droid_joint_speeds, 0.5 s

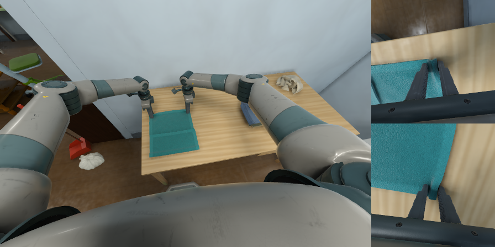R joints 70 17 -93 63 -101 76 -42, 683 -110 814, -6 0 -100, 100 2 -6, 24. L joints 77 20 -108 67 90 -66 -41, 679 148 814, -6 0 -100, 100 2 -6, 24. Torso joints 813. Base. Head -9 57. Camera 125 -10 1524, 53 -8 -84, -15 -99 0

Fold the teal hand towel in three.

[-0.01, 0.00, 0.01, -0.02, 0.05, 0.03, -0.03, 0.94, -0.01, -0.01, 0.01, -0.03, 0.05, -0.05, -0.04, 0.94, 0.000, 0.000, 0.000, 0.000, 0.00, 0.00]
